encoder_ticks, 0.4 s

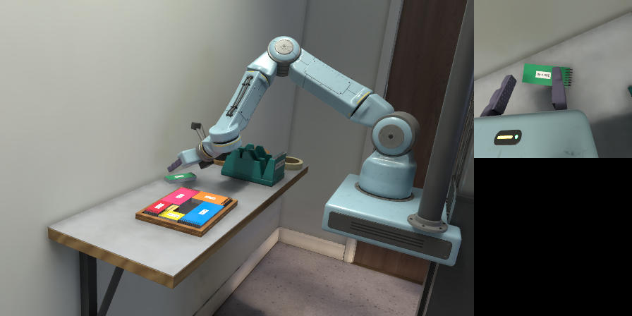R joints 6 60 46 111 -148 78 -71, 638 169 855, 76 -20 -62, -22 -97 3, 64. Torso joints 516. Camera 1 1165 1229, 41 -87 -28, -89 -45 9
2120,2734,2567,3310,359,2941,1240,64,516

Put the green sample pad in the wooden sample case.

2112,2737,2554,3299,370,2970,1257,64,516
